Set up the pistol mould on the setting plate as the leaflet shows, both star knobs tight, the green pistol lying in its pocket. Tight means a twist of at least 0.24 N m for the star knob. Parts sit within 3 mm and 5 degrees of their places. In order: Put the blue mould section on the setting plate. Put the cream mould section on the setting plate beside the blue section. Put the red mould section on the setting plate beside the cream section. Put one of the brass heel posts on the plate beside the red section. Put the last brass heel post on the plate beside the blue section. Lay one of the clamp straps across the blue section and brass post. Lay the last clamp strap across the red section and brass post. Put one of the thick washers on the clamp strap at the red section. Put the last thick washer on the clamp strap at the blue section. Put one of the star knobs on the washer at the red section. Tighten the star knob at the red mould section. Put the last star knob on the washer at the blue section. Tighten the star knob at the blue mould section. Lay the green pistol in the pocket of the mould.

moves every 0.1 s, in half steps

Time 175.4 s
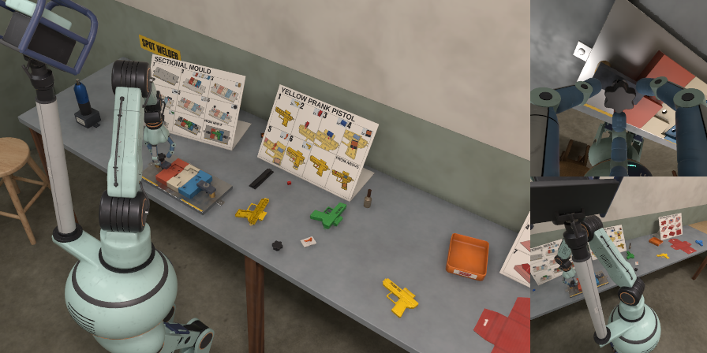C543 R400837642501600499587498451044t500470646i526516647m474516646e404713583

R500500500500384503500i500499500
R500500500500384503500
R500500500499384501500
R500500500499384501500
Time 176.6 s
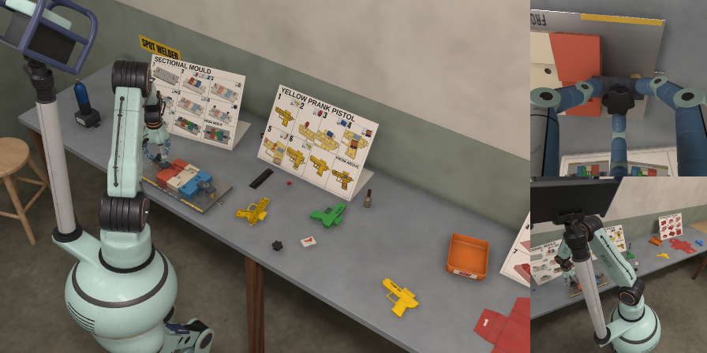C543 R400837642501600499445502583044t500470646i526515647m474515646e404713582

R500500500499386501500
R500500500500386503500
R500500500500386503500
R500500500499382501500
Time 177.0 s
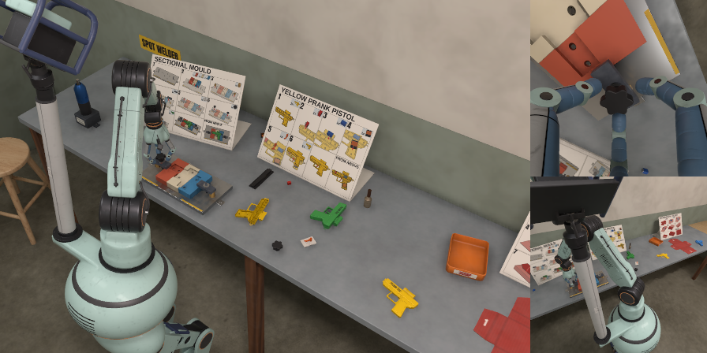C543 R400837642500600499401501511044t500470646i526515647m474515646e405713583

R500500500499384501500
R500500500500384503500
R500500500500386503500
R500500500501384501500t500505500i495498500m503497500
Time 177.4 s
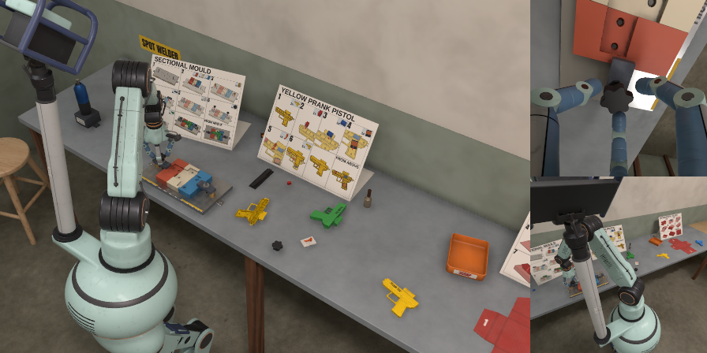C543 R400837643500600498429499429044t500470646i526515647m474515646e405713583

R500500500501386501500
R500500500499396501500t500505500i495497500m503498500
R500500500499440501500t500499500i496497500m504498500
R500500500500480500500t500499500i496497500
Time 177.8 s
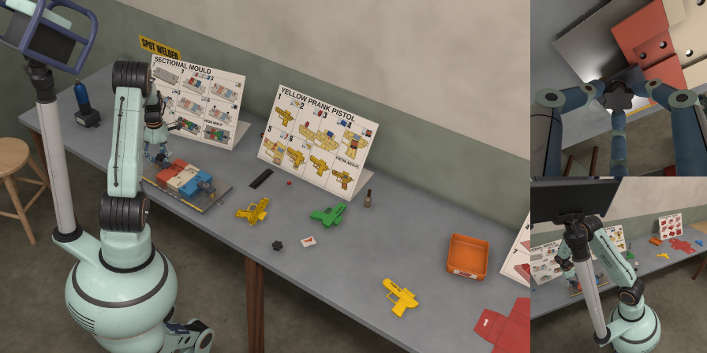C543 R400837643501600498491498400035t500474647i521513647m478513646e405713583

R500500500i500499500m504498501
Rm504498500
R500500500500512500500m504498500
R500500500500556500500t500504499i495496498m504498498
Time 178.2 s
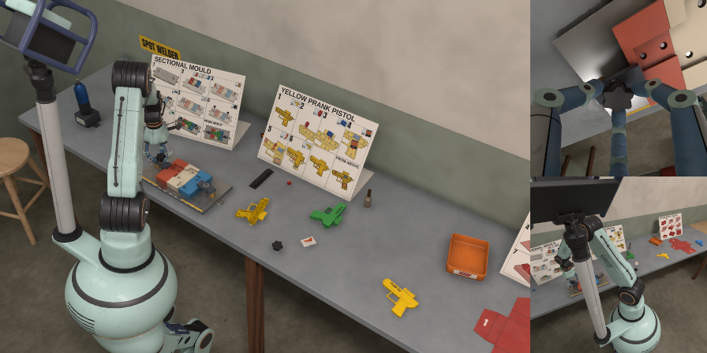C543 R400837642501600499489499401034t500473647i522513647m481511647e404713583

R500500500501598499500t500510496i487492494m511493494
R500502500500614497500t500516494i481489490m517488490
R500500500500618497500t500516493i480489490m518487489
R500500500501616499500i482490491
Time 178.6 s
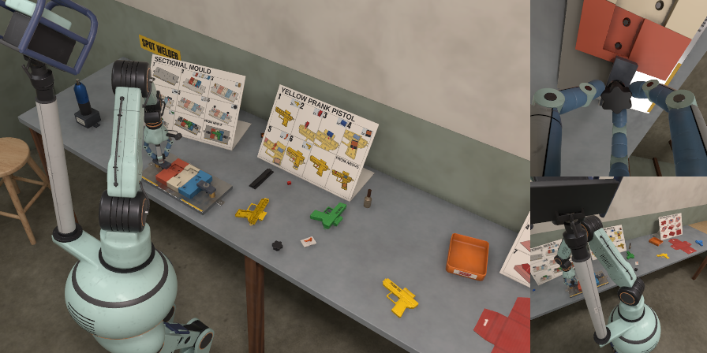C543 R400837643501600499420500440029t500474646i519511646m483511646e404713583

R501500499501618499500
R501500499500620497500
R501500499499618499500
R503500497500616500500
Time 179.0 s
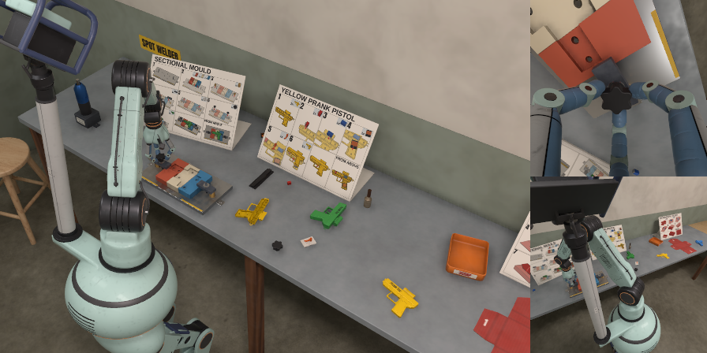C543 R400837643501600499403501524029t500474646i518511646m482511646e404713583

R501500496500620497500
R501500496500618497500
R500500494499616499500i484488491m517487490
R500500494499618499500
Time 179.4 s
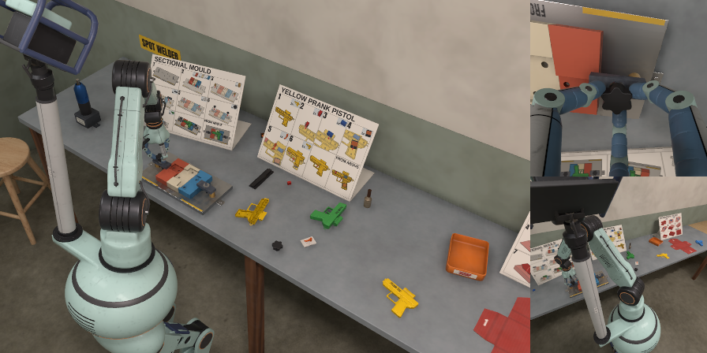C543 R400837643501600499459501591029t500475646i518512646m482512646e405713583

R500500494500618497500
R498500493500620497500
R498500493499618499500
R497500494500616500500
